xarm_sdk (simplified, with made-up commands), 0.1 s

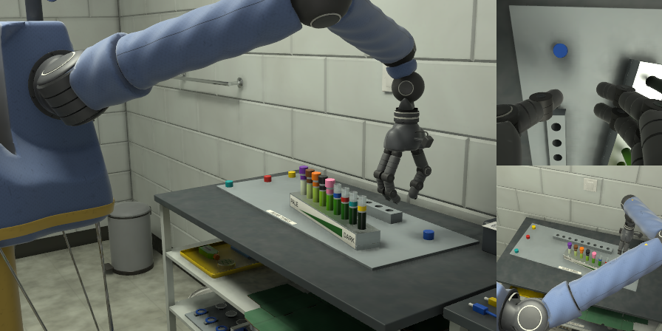R 787 -520 119, -1 1 -100, -99 14 1, 42, tips 0 -33 177, 15 32 178, -15 31 178. Camera -297 -1522 523, 52 83 -22, 84 -54 -3
arm.set_servo_cartesian([786.5, -520.0, 118.6, 179.2, 0.3, -97.8])
arm.set_gripper_position(232)
arm.move_thumb(0.0, -32.7, 176.8)
arm.move_index(15.2, 31.5, 178.2)
arm.move_middle(-15.2, 31.2, 177.8)

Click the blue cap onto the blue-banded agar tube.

arm.set_servo_cartesian([807.0, -554.7, 92.5, 180.1, 0.1, -96.7])
arm.set_gripper_position(231)
arm.move_index(15.2, 31.6, 178.1)
arm.move_middle(-15.2, 30.9, 178.0)
